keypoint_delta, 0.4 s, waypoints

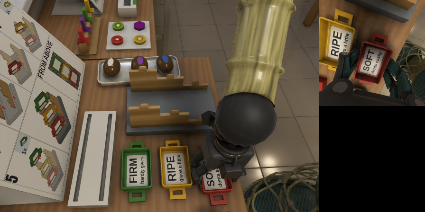R 134 539 199, 0 100 0, 100 0 9, 74. Base. Camera 1339, 1 82 58, 100 -2 0

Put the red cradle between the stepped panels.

R500500500511501502487501500 B500500500
